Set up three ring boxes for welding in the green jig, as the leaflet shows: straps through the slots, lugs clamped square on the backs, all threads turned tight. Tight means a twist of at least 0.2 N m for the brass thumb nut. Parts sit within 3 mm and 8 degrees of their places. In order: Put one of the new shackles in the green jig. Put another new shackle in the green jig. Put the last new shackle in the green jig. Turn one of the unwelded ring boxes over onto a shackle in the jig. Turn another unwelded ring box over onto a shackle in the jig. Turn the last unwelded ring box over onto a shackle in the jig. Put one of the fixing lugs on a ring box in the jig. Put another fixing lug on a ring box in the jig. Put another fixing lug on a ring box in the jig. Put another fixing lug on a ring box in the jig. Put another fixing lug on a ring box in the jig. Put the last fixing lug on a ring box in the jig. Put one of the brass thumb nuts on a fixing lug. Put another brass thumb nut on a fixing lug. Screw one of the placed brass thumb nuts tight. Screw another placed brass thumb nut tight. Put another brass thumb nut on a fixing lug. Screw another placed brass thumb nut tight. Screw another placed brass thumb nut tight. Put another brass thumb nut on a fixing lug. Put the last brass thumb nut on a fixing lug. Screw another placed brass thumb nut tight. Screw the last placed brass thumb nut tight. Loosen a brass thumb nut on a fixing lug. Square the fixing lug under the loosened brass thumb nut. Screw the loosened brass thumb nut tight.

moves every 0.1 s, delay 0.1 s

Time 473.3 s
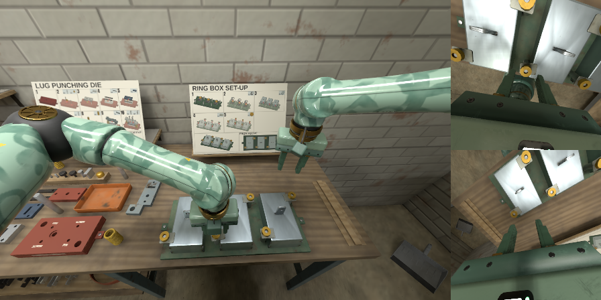C541 R551586329500600500403500526040e609513290 L496615294500600500600500505043e428535303

L500507500
L500514500
L500517499
L500515500
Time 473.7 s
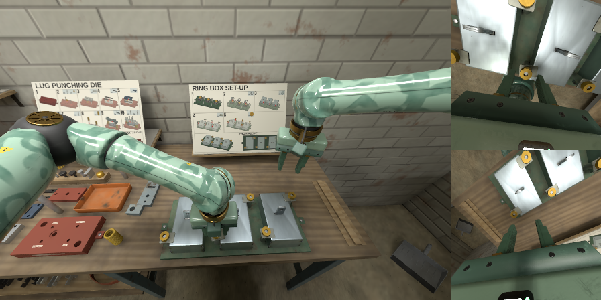C541 R551586329500600500403500526040e609513290 L496618294500600500600500505043e428538303

L499509499
hold
hold
L500500500500500500460
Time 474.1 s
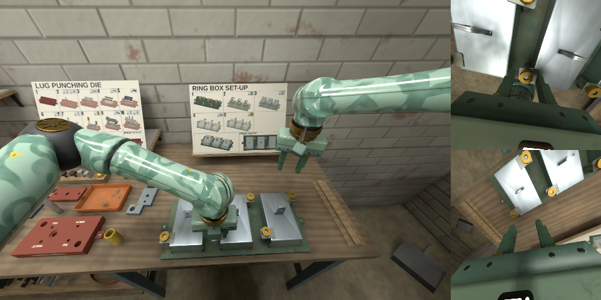C541 R551586329500600500403500526040e609513290 L496622294500600500600500505043e429541303

L500500500500500500460
L500499500500500500460
L500499499
hold
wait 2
